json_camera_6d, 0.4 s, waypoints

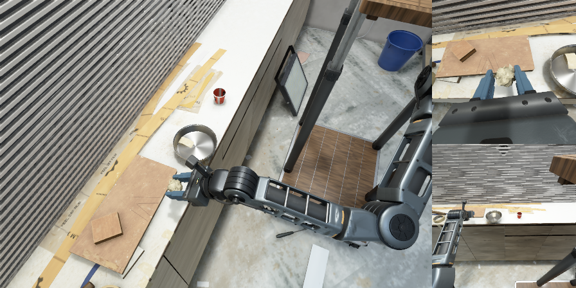R -116 121 759, -78 12 62, 29 -80 52, 44. Camera 1691, 0 -55 -83
{"arm": {"position": [-0.116, 0.121, 0.759], "rotation": [-0.558, -0.583, -0.590, 0.289, -0.803, 0.521], "gripper": 0.044}}

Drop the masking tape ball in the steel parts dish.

{"arm": {"position": [-0.074, 0.013, 0.837], "rotation": [-0.606, -0.581, -0.543, 0.306, -0.801, 0.515], "gripper": 0.042}}
